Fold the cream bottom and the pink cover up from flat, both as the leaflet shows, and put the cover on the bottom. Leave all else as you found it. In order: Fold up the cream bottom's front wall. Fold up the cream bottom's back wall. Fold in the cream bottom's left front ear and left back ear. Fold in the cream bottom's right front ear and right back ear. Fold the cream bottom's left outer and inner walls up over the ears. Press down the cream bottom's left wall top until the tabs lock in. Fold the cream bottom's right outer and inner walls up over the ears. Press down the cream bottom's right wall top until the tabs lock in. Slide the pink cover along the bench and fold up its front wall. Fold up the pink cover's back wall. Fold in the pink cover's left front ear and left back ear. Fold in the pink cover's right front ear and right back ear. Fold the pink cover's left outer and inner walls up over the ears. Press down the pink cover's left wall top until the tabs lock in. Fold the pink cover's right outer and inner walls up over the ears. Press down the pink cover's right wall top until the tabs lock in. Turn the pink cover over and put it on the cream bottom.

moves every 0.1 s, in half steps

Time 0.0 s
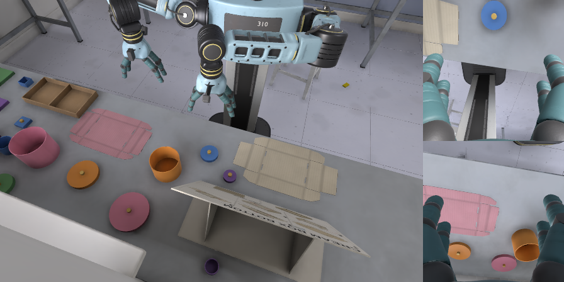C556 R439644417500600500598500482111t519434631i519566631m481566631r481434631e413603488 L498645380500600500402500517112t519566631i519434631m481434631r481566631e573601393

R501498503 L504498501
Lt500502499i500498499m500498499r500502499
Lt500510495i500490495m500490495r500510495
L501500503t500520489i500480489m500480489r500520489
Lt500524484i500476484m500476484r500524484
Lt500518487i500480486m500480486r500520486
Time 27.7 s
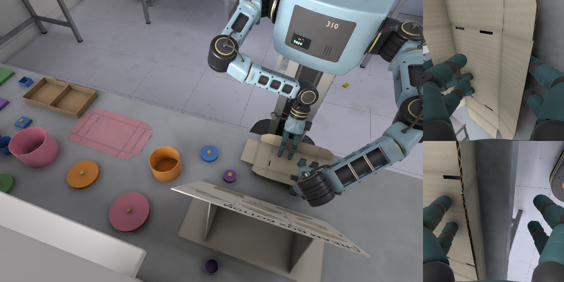C556 R569698376487592464532538587093t519444631i519554631m481554632r481445631e507628422 L573687339520582554472558423061t518539631i519462631m481462631r481539631e625619346

L501490504
Rt500504501 L502482507
Rt500505501r500504501 L504474512r500498500
Rt500506501r500505502 L506470519
R497510501 L508468524
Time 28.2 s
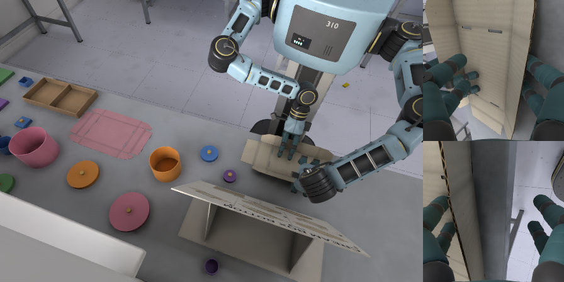C556 R569699376487592463532539586095t519443630i519554631m481554632r481443630e507628422 L573685340520582554472558423061t518539631i519462631m481462631r481539631e627618345

Rt500507502r500506502 L510470531i500501500m500501500
Rt500507502 L513476534t500495499i500507499m500507499r500492499
Rt500508502r500507502 L514482539t500491499i500514498m500514498r500486498
L514490539t500489499i500516498m500516498r500483498
Rt500509502r500508502 L513498541t500496500i500504500m500504500r500493500
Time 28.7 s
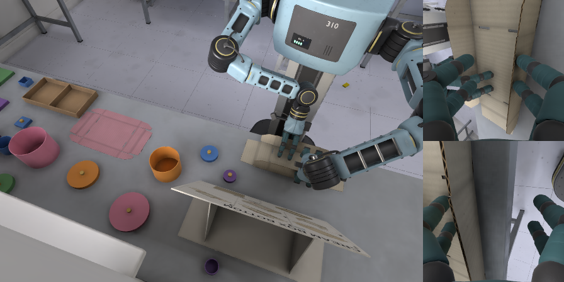C556 R569699376486592462532540586094t519444631i519554631m481554632r481444631e507628422 L576680347520582554472557423044t518532630i519473630m481473630r481532631e634615344

L514506539t500493499i500505499m500505499r500491499
Rt500509502r500508502 L513512536t500495500i500502500m500502500
Rt500509502r500509502 L510516531t500504501i500493501m500493501r500503500
Rt500510502 L508518524t500506501i500491501m500490501r500506501
Rr500509502 L507516517t500511501i500487501m500487501r500513501
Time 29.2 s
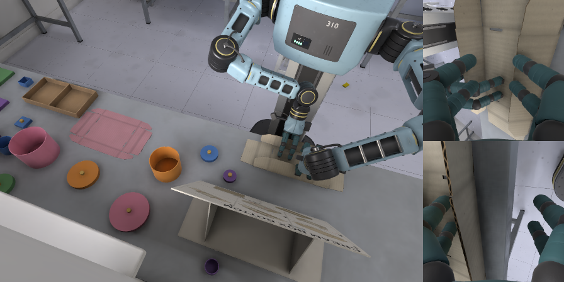C556 R569699376486592462532540586093t519444631i519554631m481554632r481444631e507628422 L578682353520582554472557423043t518530631i519471631m481471631r481530630e637616344

R499512502r500509502 Lt500510500r500513500
Rr500509502 L501502498t500510500r500513500
R499510502t500510502 L495494485t500510500r500512500
R499498502r500510502 L490488469
R499484502t500511502 L484482456m500499500r500505501
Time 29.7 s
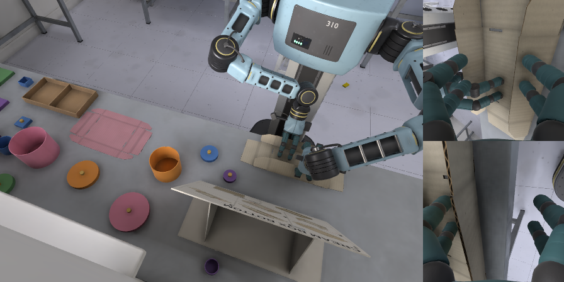C556 R569699376486592462532540586093t519445631i519554631m481554632r481445631e507628422 L578682353520582554472557423062t518541631i519462631m481463631r481542631e637616344

R499462504t500510501 L481476451r500497501
R501440504 L484468456497500501500t500500501r500494501
R501420504t500502500r500502500e488456498 L499452474486500504500t500496501r500494500
R501414504t500494499r500495499 L513440494476500508500t500495500
R499434504t500492499r500493499 L516448503476500508500
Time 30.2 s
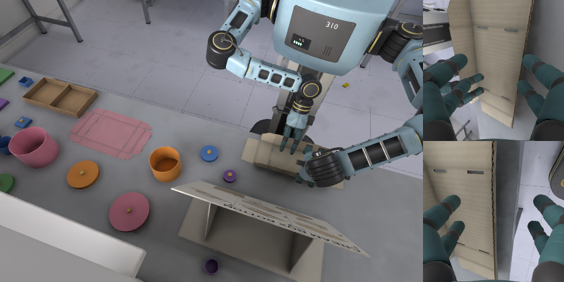C556 R569689376487593465532537587085t519453632i519554631m481554631r481452632e506623421 L576675344518585550471553421062t518540631i519462631m481462631r481539631e636612344

Rt500493499r500494499 L513468507
R499482502 L505486504
R497494501r500498499
hold
hold
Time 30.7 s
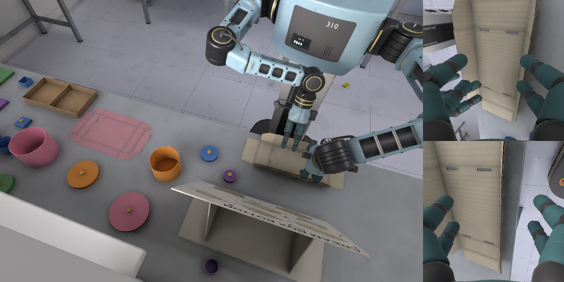C556 R569684376487593465532537587091t519446631i519554631m481554631r481446631e505620421 L577671344516588544470547417060t518538631i519462631m481462631r481539631e640610344

R501484503t500505500i500495500m500496500r500505500 L525498507488500504500t500506500i500494500m500494500r500505500
R498470499503500499500 L550498509476500508500t500518500i500482500m500482500r500517500
R490462481514500496500t500505500i500495500r500505500 L585498513459500515500t500525500i500471499m500471499r500527499
R482466462527498490500t500505500i500495500m500496500r500505500 L607498517446498519500t500534491i500464491m500464491r500536491
R471476445539498486500i500495500m500496500r500504500 L619502519441498522500t500538482i500460482m500460482r500540482
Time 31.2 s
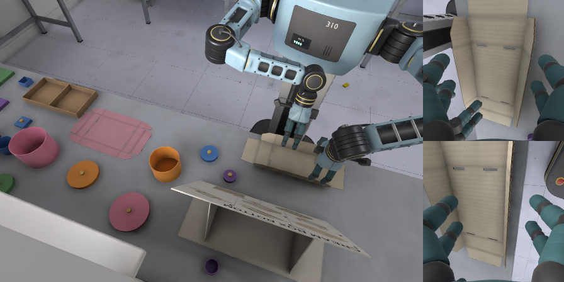C556 R568679374489595471533532589080t519452631i519549631m481550631r481452631e505618421 L587672345510596528467530410112t518565630i519436630m481436630r481563630e656607346

R468486435545498482500i500497500m500496500 L613508521442498520500t500529483i500470483m500470483r500530483
R467502437542498483500t500502500i500497500r500504500 L585522518457500514500r500518488
R471514445538498484500t500507500i500490500m500491500r500510500 L552538514473500510500t500505496
R479526463525498490500t500499500i500499500m500499500r500501500 L524550509488500504500i500498498
R486534480515500495500t500498500i500502500r500498500 L509556505
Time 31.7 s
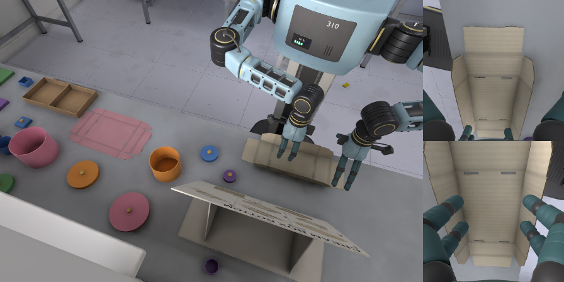C556 R563679364498600496533505594067t519458631i519542631m481543631r481459631e509620419 L602676347500600501467501406112t518592615i519406614m481407614r481592615e678610355

R494536494 L503558503
R498538499r500497500 L501558503
R499538502500500500500 L501558504
R499536502 L499556504
R499534502 L499550502
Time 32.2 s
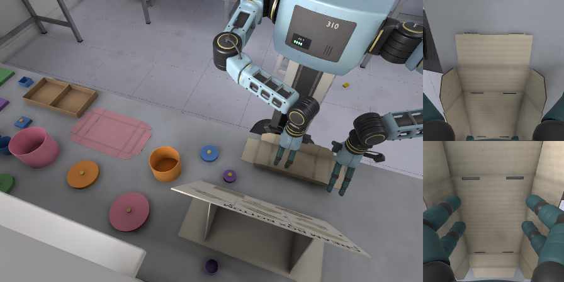C556 R561687362500600500533500594074t519455631i519545631m481545631r481455631e511624419 L603688347500600500467500406112t518592615i519406613m481406613r481593614e676613354

R499528502 L499542502
L501526503
L501514503
hold
hold
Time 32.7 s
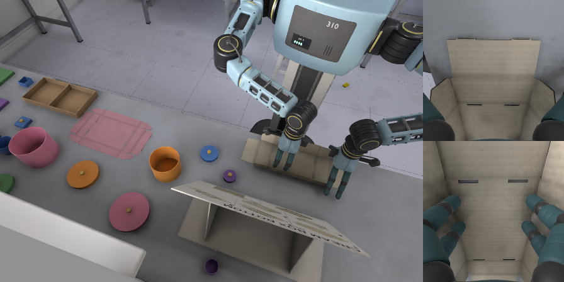C556 R561691362500600500533500594074t519455631i519545631m481545631r481455631e511625419 L603694347500600500467500406112t518592615i519406613m481406613r481593614e675614354

R499500504
hold
hold
hold
hold
L497500501
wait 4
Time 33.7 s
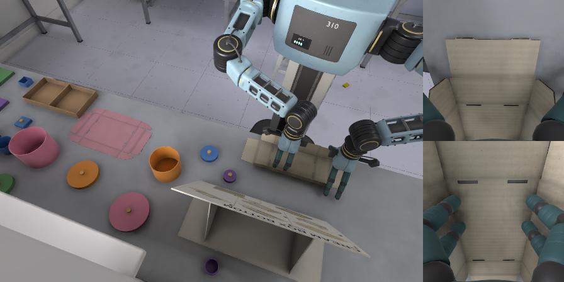C556 R561691362500600500533500594074t519455631i519545631m481545631r481455631e511625419 L603694347500600500467500406112t518592615i519406613m481406613r481593614e675614353

R499508502 L499496504t500487508i500513508m500513508r500487508
R499516502 L499492504
R499524502 L496490505t500487508i500513508m500512507r500487508
R499524502 L497490503t500489508i500512508m500495497r500503498
R499520502 L497492503t500488508i500512508m500492495
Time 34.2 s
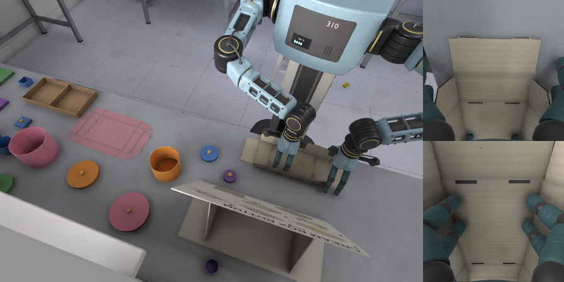C556 R561693362500600500533500594074t519455631i519545631m481545631r481455631e511626419 L602692347500600500467500406112t518575626i519423625m481414619r481584620e675614353

R499522504 L497492503t500487506i500512508r500507496
L497494501t500485503i500513505
L497494501t500488501i500513503
L497494501t500487500i500512501
L497494501t500488500i500513500
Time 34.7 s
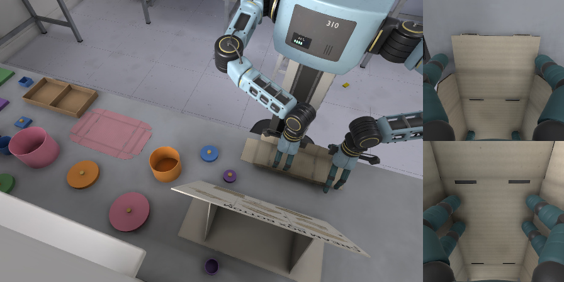C556 R561693362500600500533500594074t519455631i519545631m481545631r481455631e512626419 L602691348500600500467500406099t518556631i519440631m481410616r481589617e675614353

Lt500490500i500512500r500501499
Lt500495500i500511500
L498498499t500498500i500503500m500505503r500496502
Lt500493500i500508501m500511507r500489507
Lt500499500i500503500m500511507
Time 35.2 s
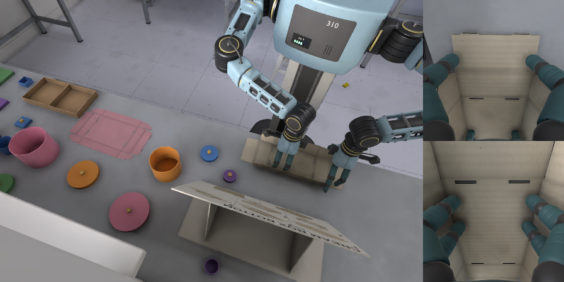C556 R561693362500600500533500594074t519455631i519545631m481545631r481455631e512626419 L602691348500600500467500406073t518543631i519454632m481416620r481583621e675614353

Ri500501501 Lm500512508r500488508
Lm500510506r500503498
Lt500495500i500504500m500501500r500499500
Lt500492500i500509500m500502501r500496502
Lt500491500i500511500m500504501r500491504
